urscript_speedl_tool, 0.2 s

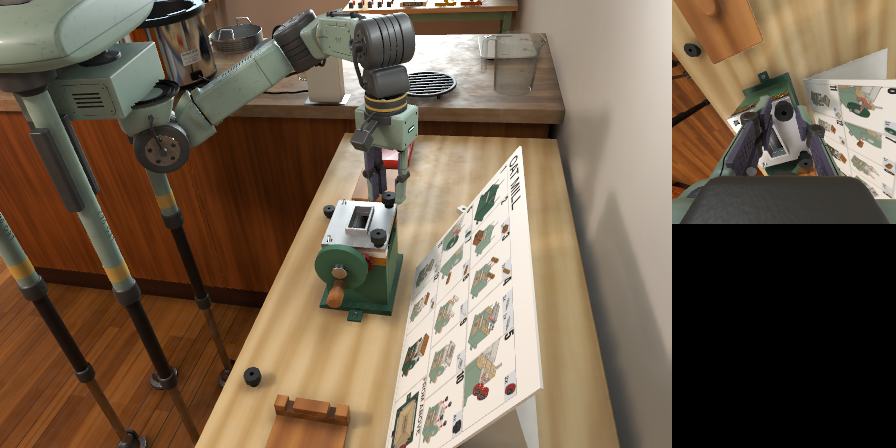R 46 474 720, 0 100 0, 82 0 -57, 31. Base. Camera 645, -5 60 80, 100 9 0

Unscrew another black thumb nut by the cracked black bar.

speedl(in_tool([0.000, 0.000, 0.000, 0.00, 0.02, 2.16]), a=5)
rq_move(189)
set_base([0.000, 0.000, 0.00])
